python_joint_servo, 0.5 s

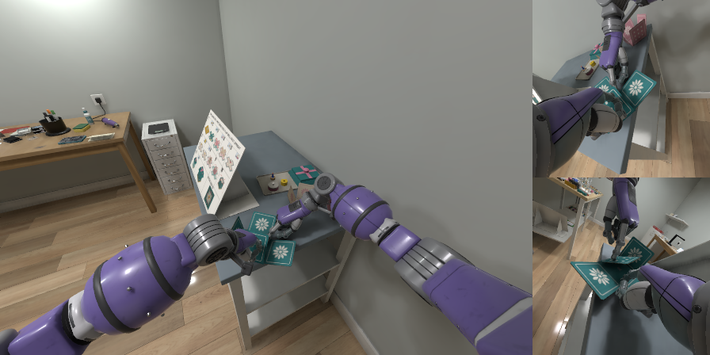R joints 60 36 -28 68 85 -77 -72, 526 -226 2, -3 10 -99, 26 96 9, 0, tips 32 78 95, 29 110 121, 5 40 64, -10 37 59. L joints 76 19 -72 102 38 -72 31, 452 -69 41, -9 8 -99, -71 69 12, 0, tips 32 -78 94, 29 -109 122, 5 -40 64, -9 -37 59. Torso joints 428. Base. Camera 169 -29 544, 76 -27 -60, -34 -94 0
right.servo_j([1.048, 0.629, -0.482, 1.180, 1.481, -1.353, -1.258])
right.gripper.move(0.000)
right.move_thumb(0.032, 0.078, 0.095)
right.move_index(0.029, 0.110, 0.121)
right.move_middle(0.005, 0.040, 0.064)
right.move_ring(-0.010, 0.037, 0.059)
left.servo_j([1.325, 0.332, -1.264, 1.775, 0.666, -1.264, 0.538])
left.gripper.move(0.000)
left.move_thumb(0.032, -0.078, 0.094)
left.move_index(0.029, -0.109, 0.122)
left.move_middle(0.005, -0.040, 0.064)
left.move_ring(-0.009, -0.037, 0.059)
torso.move(0.428)
base.move(0.000, 0.000, 0.000)

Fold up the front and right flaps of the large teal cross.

right.servo_j([1.048, 0.630, -0.493, 1.189, 1.462, -1.350, -1.244])
right.move_index(0.028, 0.103, 0.123)
right.move_ring(-0.010, 0.038, 0.059)
left.servo_j([1.320, 0.388, -1.275, 1.879, 0.657, -1.290, 0.583])
left.move_index(0.029, -0.110, 0.121)
torso.move(0.427)
